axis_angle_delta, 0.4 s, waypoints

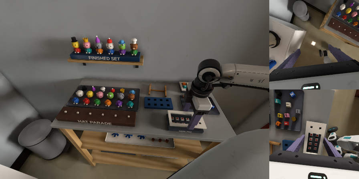R 293 -407 58, -3 -5 -100, -83 56 0, 84. L 508 302 311, 0 0 -100, 0 -100 0, 128. Base. Head -29 42. Camera 143 -40 516, 65 -36 -67, -48 -88 0

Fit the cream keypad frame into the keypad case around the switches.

right position: 0.2 -0.1 -1.4; gripper: 7.8
left position: 0.0 0.0 0.0
base: 0.0 0.0 0.0
